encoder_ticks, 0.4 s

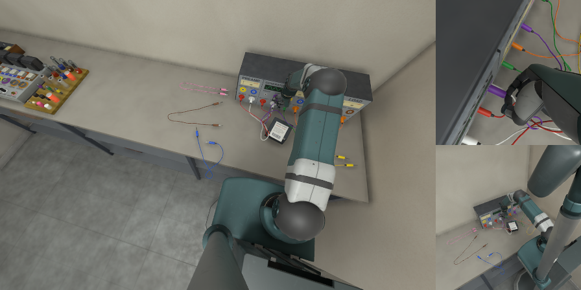R joints 0 65 72 34 104, 708 28 955, 27 58 -77, -11 -77 -62, 0, tips 15 38 105, 19 52 107, 7 43 65. Torso joints 827. Base. Camera -4 189 1756, 40 11 -91, 26 -96 0
2049,2791,2869,2435,3236,0,15,38,105,19,52,107,7,43,65,827,0,0,2048

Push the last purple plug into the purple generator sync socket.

2048,2814,2819,2458,3237,0,19,49,99,21,41,100,7,44,64,827,0,0,2048
